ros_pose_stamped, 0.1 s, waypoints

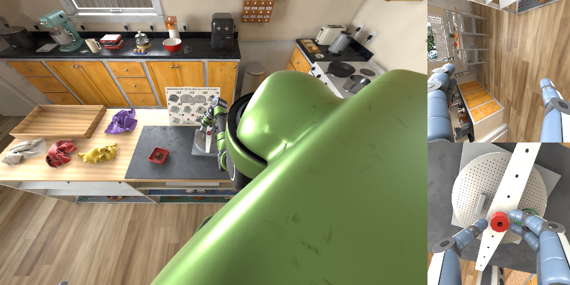R 468 -536 142, 1 0 -100, -52 -85 0, 33, tips 0 -25 145, 12 25 146, -12 24 146. L 409 407 267, 71 41 -57, -49 -28 -82, 126, tips 0 75 145, 12 -74 147, -12 -74 147. Base. Head -54 56. Camera 75 -59 922, 33 -45 -83, -81 -59 0
right_pose: {position: {x: 0.4676, y: -0.5356, z: 0.1418}, orientation: {x: -0.962, y: 0.272, z: -0.003, w: 0.000}}
right_gripper: {position: 0.0327}
right_thumb: {thumb_x: 0.0000, thumb_y: -0.0255, thumb_z: 0.1454}
right_index: {index_x: 0.0115, index_y: 0.0245, index_z: 0.1464}
right_middle: {middle_x: -0.0115, middle_y: 0.0241, middle_z: 0.1464}
left_pose: {position: {x: 0.4086, y: 0.4072, z: 0.2666}, orientation: {x: -0.767, y: 0.443, z: -0.231, w: 0.402}}
left_gripper: {position: 0.1261}
left_thumb: {thumb_x: 0.0000, thumb_y: 0.0752, thumb_z: 0.1454}
left_index: {index_x: 0.0115, index_y: -0.0741, index_z: 0.1465}
left_middle: {middle_x: -0.0115, middle_y: -0.0741, middle_z: 0.1465}
base: {forward: 0.0000, left: 0.0000, turn_left: 0.000}
head: {pan: -0.938, tilt: 0.974}

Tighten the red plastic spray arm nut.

right_pose: {position: {x: 0.4686, y: -0.5353, z: 0.1412}, orientation: {x: -0.964, y: 0.265, z: -0.001, w: 0.002}}
right_gripper: {position: 0.0320}
right_thumb: {thumb_x: 0.0000, thumb_y: -0.0241, thumb_z: 0.1454}
right_index: {index_x: 0.0115, index_y: 0.0237, index_z: 0.1472}
right_middle: {middle_x: -0.0115, middle_y: 0.0245, middle_z: 0.1464}
left_pose: {position: {x: 0.4081, y: 0.4073, z: 0.2666}, orientation: {x: -0.767, y: 0.443, z: -0.231, w: 0.402}}
base: {forward: -0.0003, left: -0.0001, turn_left: 0.000}
head: {pan: -0.922, tilt: 0.972}
